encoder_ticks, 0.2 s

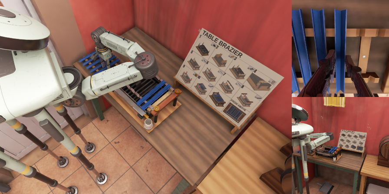R joints 20 105 -88 133 103 -81 97, 460 256 39, 0 0 -100, 27 -96 0, 21. Torso joints 619. Base. Camera 281 -621 1022, 25 48 -84, 89 -46 0
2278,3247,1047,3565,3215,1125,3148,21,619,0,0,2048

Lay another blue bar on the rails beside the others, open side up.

2284,3255,1073,3562,3238,1112,3142,16,619,0,0,2048
